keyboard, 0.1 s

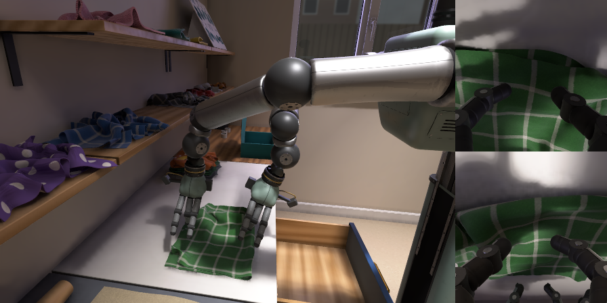R 72 450 688, -37 93 6, -10 2 -99, 40, tips 0 -30 145, 23 103 129, 0 28 146, -23 103 129. L -97 456 712, -6 100 0, 18 1 98, 40, tips 0 30 145, 23 -102 129, 0 -28 147, -23 -103 129. Base. Camera 1268, 1 32 95, 100 -2 0

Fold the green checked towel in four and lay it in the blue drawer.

R> a1 f3 s3 k1 e1 x1 L> d1 f2
